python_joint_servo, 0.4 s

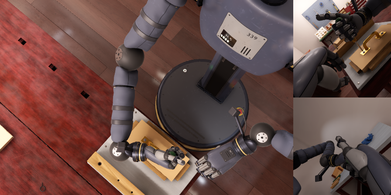R joints 42 8 -56 53 142 -90 -11, 405 69 163, -93 32 19, 34 93 11, 0, tips 68 94 79, 22 38 69, 6 33 57, -12 32 50, -27 33 47. L joints 34 64 -82 138 -17 -55 80, 402 150 75, 35 -13 -93, -87 33 -37, 20, tips 15 -29 125, 21 -64 125, 4 -64 125, -12 -65 122, -28 -67 110. Torso joints 811. Base. Camera 600 56 1197, -22 -17 -96, -63 77 1
right.servo_j([0.730, 0.135, -0.976, 0.925, 2.471, -1.575, -0.193])
right.gripper.move(0.000)
right.move_thumb(0.068, 0.094, 0.079)
right.move_index(0.022, 0.038, 0.069)
right.move_middle(0.006, 0.033, 0.057)
right.move_ring(-0.012, 0.032, 0.050)
right.move_little(-0.027, 0.033, 0.047)
left.servo_j([0.593, 1.124, -1.426, 2.401, -0.297, -0.959, 1.403])
left.gripper.move(0.020)
left.move_thumb(0.015, -0.029, 0.125)
left.move_index(0.021, -0.064, 0.125)
left.move_middle(0.004, -0.064, 0.125)
left.move_ring(-0.012, -0.065, 0.122)
left.move_little(-0.028, -0.067, 0.110)
torso.move(0.811)
base.move(0.000, 0.000, 0.000)

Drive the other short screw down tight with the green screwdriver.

right.servo_j([0.825, 0.038, -1.023, 0.712, 2.459, -1.805, -0.218])
right.move_thumb(0.064, 0.096, 0.079)
right.move_index(0.022, 0.040, 0.063)
right.move_middle(0.005, 0.037, 0.055)
right.move_ring(-0.012, 0.035, 0.047)
right.move_little(-0.028, 0.036, 0.045)
left.servo_j([0.593, 1.123, -1.426, 2.399, -0.297, -0.958, 1.403])
